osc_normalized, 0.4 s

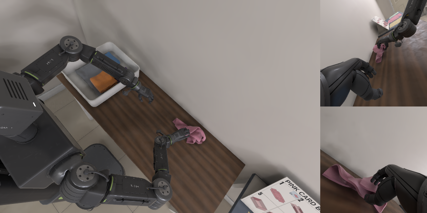R 613 -323 843, 61 -19 -77, 73 -24 64, 33, tips 13 17 104, 17 62 106, 3 62 105, -10 63 102, -23 64 91. L 552 -28 927, -1 -17 -98, -53 84 -14, 37, tips 12 -15 104, 18 -64 105, 4 -64 105, -11 -65 102, -23 -66 92. Base. Camera 188 -357 1828, 40 24 -89, 70 -70 13

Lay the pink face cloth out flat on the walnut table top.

[0.086, 0.008, -0.002, 0.002, 0.002, -0.021, 0.32, 0.001, 0.026, -0.003, 0.000, -0.021, -0.003, 0.000, -0.009, 0.000, 0.000, -0.030, 0.000, -0.001, -0.032, 0.000, 0.000, 0.000, 0.000, 0.000, 0.000, 0.000, 0.10, 0.000, 0.000, 0.000, 0.000, 0.000, 0.000, 0.000, 0.000, 0.000, 0.000, 0.000, 0.000, 0.000, 0.000, 0.000, 0.000, 0.000, 0.000]
